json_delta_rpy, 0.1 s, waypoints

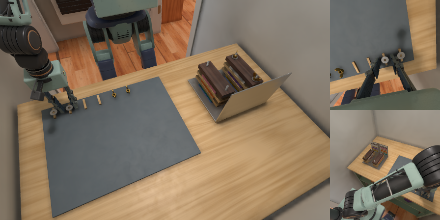R 391 -319 35, 0 0 -100, -3 -100 0, 36. Base. Camera 862 -169 605, -47 26 -84, 41 91 5

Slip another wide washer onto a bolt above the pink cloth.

{"arm": {"position": {"x": -0.2, "y": 0.2, "z": 0.3}, "rotation": {"roll": -0.2, "pitch": 0.0, "yaw": -0.2}, "grip": 0.10}, "base": {"forward": 0.6, "left": 0.8, "turn_left": 0.0}}
